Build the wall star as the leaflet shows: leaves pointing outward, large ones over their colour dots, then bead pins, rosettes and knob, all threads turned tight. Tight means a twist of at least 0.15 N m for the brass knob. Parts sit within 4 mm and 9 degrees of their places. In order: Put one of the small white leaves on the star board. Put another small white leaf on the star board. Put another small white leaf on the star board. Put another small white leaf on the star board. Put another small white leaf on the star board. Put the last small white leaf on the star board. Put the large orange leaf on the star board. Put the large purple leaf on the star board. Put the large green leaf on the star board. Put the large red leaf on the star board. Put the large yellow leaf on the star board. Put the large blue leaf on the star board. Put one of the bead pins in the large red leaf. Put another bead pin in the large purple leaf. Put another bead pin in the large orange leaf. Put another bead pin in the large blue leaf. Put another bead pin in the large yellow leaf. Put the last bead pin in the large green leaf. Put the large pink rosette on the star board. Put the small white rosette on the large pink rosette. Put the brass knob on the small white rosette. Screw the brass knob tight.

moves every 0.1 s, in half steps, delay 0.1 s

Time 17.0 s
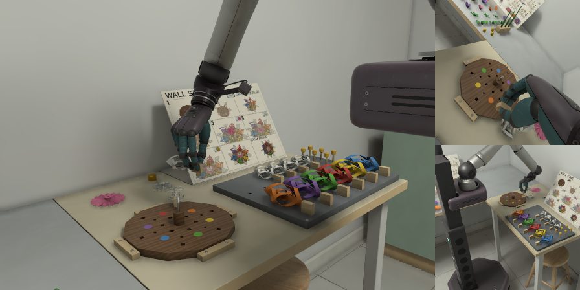C514 R481558444501600500451500413007t515536624i524558625m507558626r490542556l478542551e523441422

R369506418501472502500
R390526433501476502500
R417548447500482500500
R449570469
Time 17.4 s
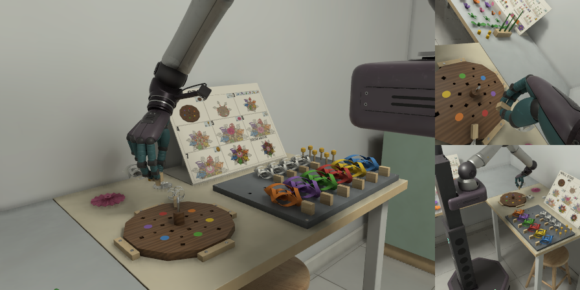C514 R463559433500600500462500407007t515536624i524558625m507558626r490542556l478542551e517447417

R475578485
R492566494
R499546498
R502526499
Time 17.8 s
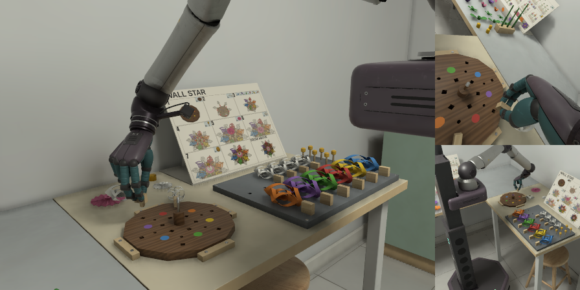C514 R456570429501600500466500406007t515536624i524558625m507558626r490542556l478542551e512459416

hold
R504504499501500502500
hold
R504498499
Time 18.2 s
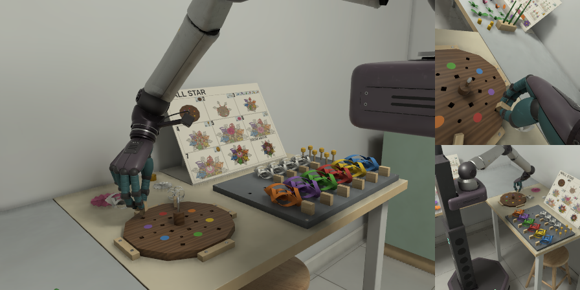C514 R456574429500600500466500406007t515536624i524558625m507558626r490542556l478542551e512462416

hold
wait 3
R502498499500498500500
hold
hold
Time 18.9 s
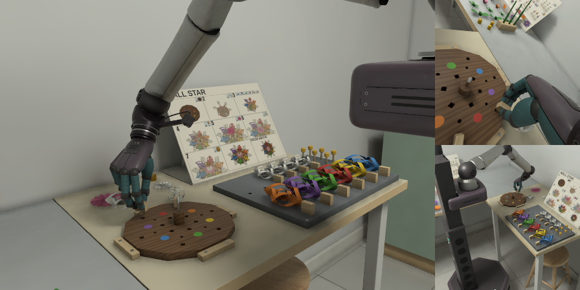C514 R456574429500600500467500406007t515536624i524558625m507558626r490542556l478542551e512462416

R502502501
R502506501
R502512501
R502518499
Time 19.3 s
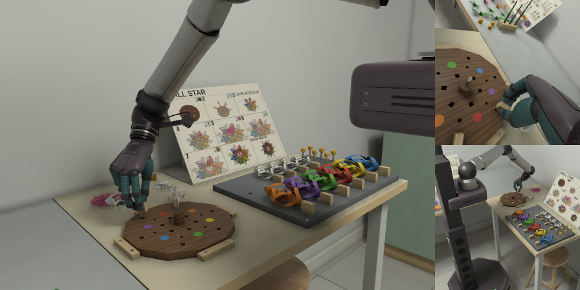C514 R456575429500600500467500406007t515536624i524558625m507558626r490542556l478542551e512462416

R502520499
R502520499
R502514499
R504510499
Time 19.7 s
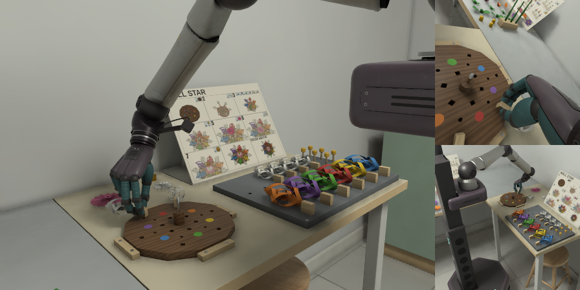C514 R456578429500600500467500406007t515536624i524558625m507558626r490542556l478542551e512465417

hold
hold
hold
R502498499t501508498i499496499m499496498
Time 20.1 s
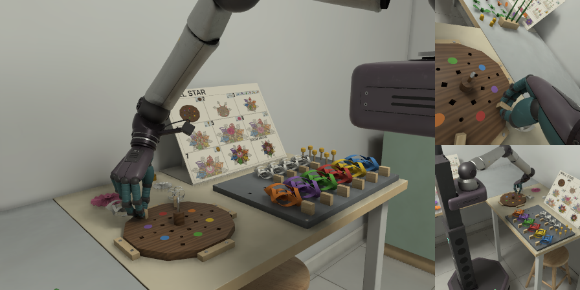C514 R456579429500600500467500406007t515536624i524558625m507558626r490542556l478542551e511466417

Rt500501500i500500501m500499500
Rt500498500i500502500m500502500
R502496501t500496500i500504500m500505500
R502490501t500493499i500509499m500509499r500499502l500499501
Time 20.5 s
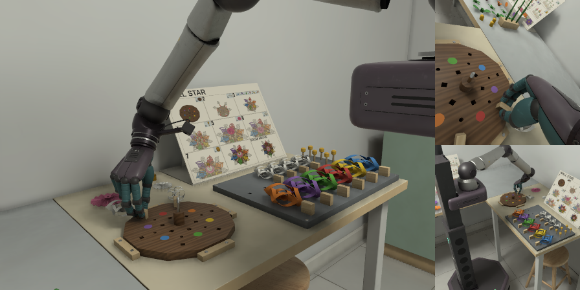C514 R456579429500600500467500406012t515533625i524560625m507560626r490542556l478542551e511466417

R502476501t500493500i500507500m500507500r500497503l501497503
R504448499t500496500i500503500m500504500r500499506l501497505e506458500
R506422500r500499504
R520412511500502500500r500500503l500500505
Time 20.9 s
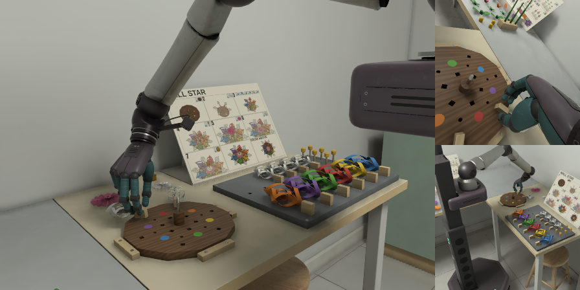C514 R456575429500600500467500406024t515527624i524566625m507567625r490540560l479539555e512464417

R540418523500506500500r500500502
R574444545500512500500m500499500r500500502
R604466561500518500500r500500502l501500502
R627486575498522501500r500500502e555446550
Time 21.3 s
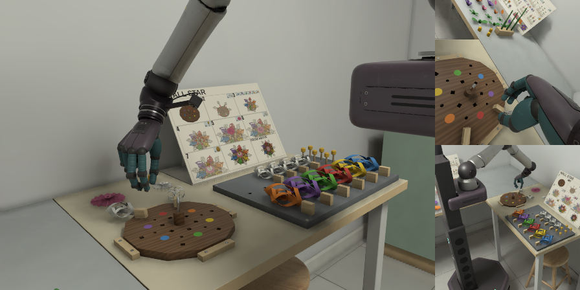C514 R465563435500600501463501407024t515527624i524566625m507566625r490540564l478539559e517449418

R637494580498524501500r500500502e561454557
R642496585500526500500e564462560
R642498585500526500500r500500501e565470558
R644498584499526498500e565478558
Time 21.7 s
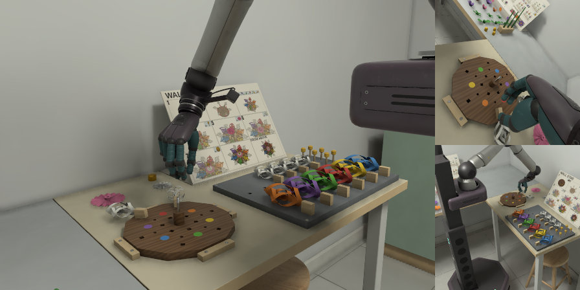C514 R483562446500600500452500412024t515527624i524566625m507566625r490540566l479539560e524443425

R645498586499524498500
R645498586500524500500
R645498586500526500500
R644498584500526500500
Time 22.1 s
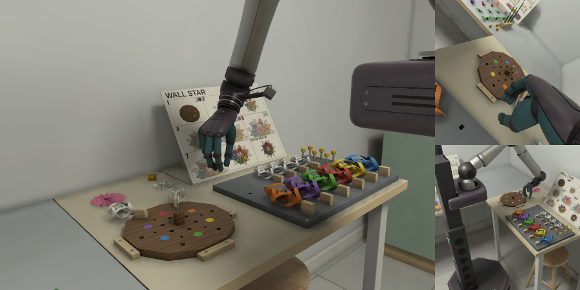C514 R505562459500600500441500419024t515527624i524566625m507566625r490540566l479539560e534440434

R642500585500526500500e573506555
R642502585500524500500e575512555
R637508580500524500500e574518553
R617524569500520500500e563534550
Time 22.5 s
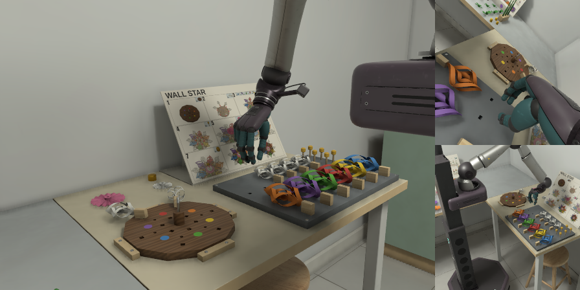C514 R529562474500600500429499429024t515527624i524566625m507566625r490540566l479539560e548440444

R591538554500516500500e551542543
R558544533500510500500
R532538517
R514524504
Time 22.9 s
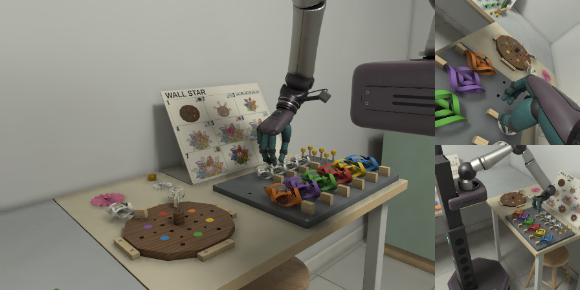C514 R540568481499600499424499434024t515527624i524566625m507566625r490540566l479539560e554445449

hold
hold
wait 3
R500502500
R500506500
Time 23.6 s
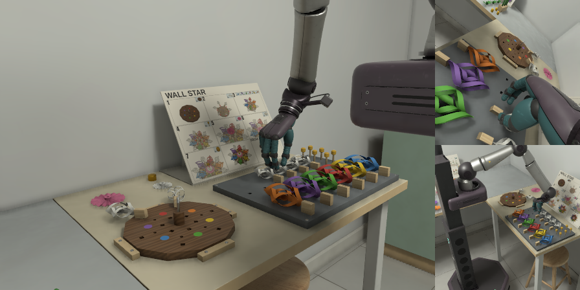C514 R541570481500600500424500435024t515527624i524566625m507566625r490540566l479539560e555448450

R499518498
R499530498t500506500i500495500m500495500
R501540498
R501542498i500495500m500495500
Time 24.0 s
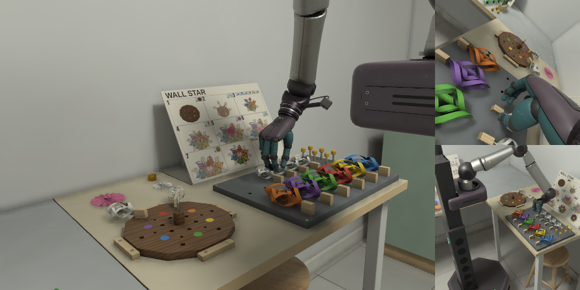C514 R541573481500600500424500435019t515530625i524563625m507564625r490540566l479539560e555451451

R502534499t500505500i500495500m500495500
R501524498t500505500i500495500m500495500
Rt500505500i500495500m500495500
Rt501504499i499498499m499498499
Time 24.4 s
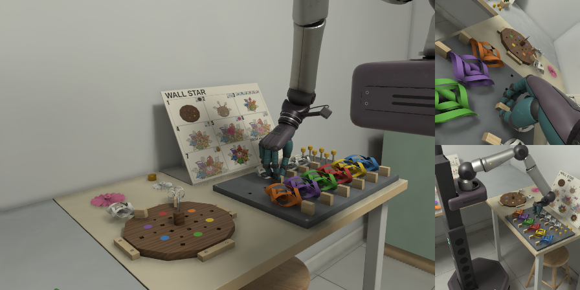C514 R541578481500600500424499435010t515534625i524559626m507559626r490540566l479539560e555454453

Rt501509497i499497499m499497498r500500498l500500498
Rt502515494i498495497m499495496r500500497l500500497
Ri499493498m500494497
R500498500t502515495i499492497m500492497r500500497l501500497
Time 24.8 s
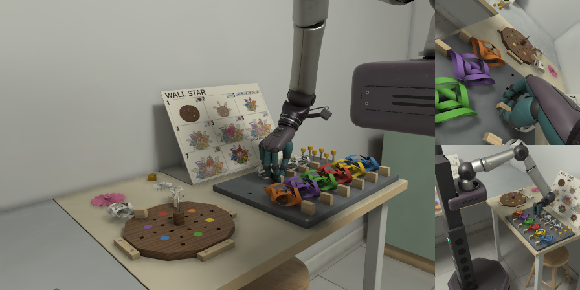C514 R541579481500600500424500435007t515536624i524558625m506558625r490540564l479539558e555455453

R500490500r500500497
R500476500i498492497l501501498
R501444498r500500497l500500498
R498414494500504500500
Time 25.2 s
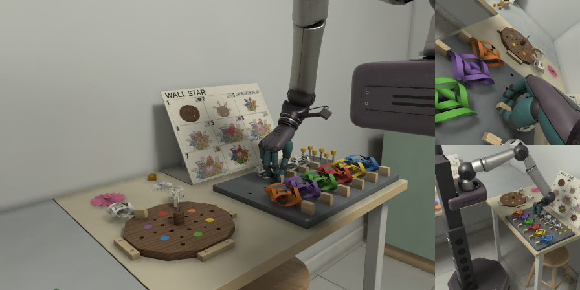C514 R541578481500600500424500435007t515535624i524558625m507558625r490540561l479539555e555454452

R487396483500516500500m499493497r500501497l500500498e500406465
R469398466500532500500
R440424439500560500500
R412452414500586500500r499501499l500501499
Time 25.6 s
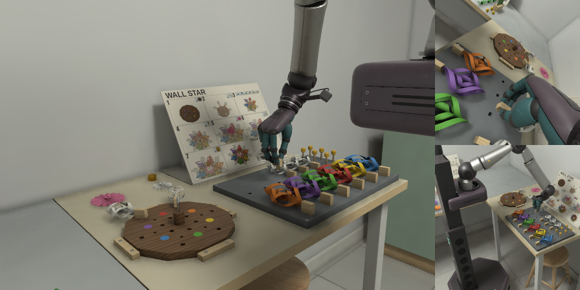C514 R539564480500600500420500440007t515535624i524558625m506558625r490541558l479540553e554442448

R391478395500606500500
R386490386500614500500e495420441
R401496392498606499500t501515495r500501499l500501499e495438449
R418498401498594499500e474456447
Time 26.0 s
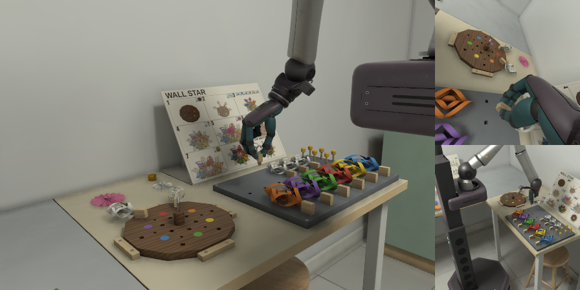C514 R523558466499600501401499485007t515535624i524558625m506558625r490541557l478541552e552427438

R429500411497582497500e427474424
R429502417498578499500e387486396
R427502417499578498500
R424502420502580499500
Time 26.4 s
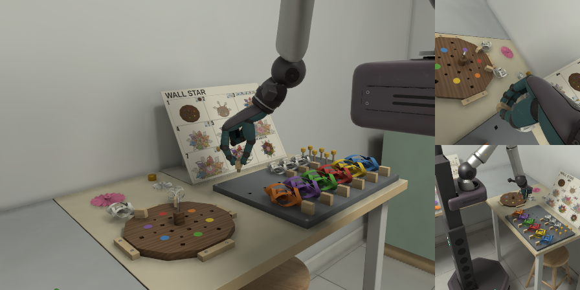C514 R510558452500600499405500532007t514536624i524558625m506558625r490542556l478542551e544421428

R430518427502576499500
R439538435502568499500
R455562453502548501500
R473580473502530501500
